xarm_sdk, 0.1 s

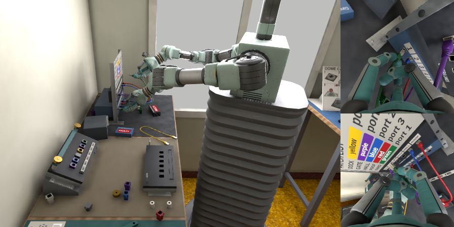R 670 -131 227, 63 59 -51, -38 -33 -86, 15, tips 0 28 100, 8 4 147, -9 5 147. L 671 -5 67, 70 33 -64, 62 16 77, 15, tips 0 -28 101, 10 -4 147, -8 -3 146. Base. Camera 42 1024 697, 29 -83 -48, -93 -35 5
right.set_servo_cartesian([669.8, -130.7, 227.0, -120.4, 0.9, -47.8])
right.set_gripper_position(90)
right.move_thumb(0.0, 27.5, 100.2)
right.move_index(8.2, 4.3, 146.5)
right.move_middle(-8.8, 4.6, 146.7)
left.set_servo_cartesian([671.4, -4.7, 66.7, 129.6, -5.5, 110.8])
left.set_gripper_position(92)
left.move_thumb(0.0, -27.5, 100.7)
left.move_index(10.0, -3.8, 147.1)
left.move_middle(-8.5, -2.5, 146.4)
base.move(0.0, 0.0, 0.0)

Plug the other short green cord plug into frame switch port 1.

right.set_servo_cartesian([670.1, -130.6, 226.9, -120.4, 0.9, -47.7])
right.set_gripper_position(107)
right.move_thumb(0.0, 27.7, 99.4)
right.move_index(-11.4, 3.3, 136.2)
right.move_middle(11.0, 2.8, 136.3)
left.set_servo_cartesian([674.7, -3.2, 66.5, 129.6, -6.1, 110.8])
left.set_gripper_position(3)
left.move_thumb(0.0, -27.6, 100.6)
left.move_index(1.1, -1.8, 143.1)
left.move_middle(0.3, -1.8, 142.4)
base.move(0.0, -0.1, 0.0)
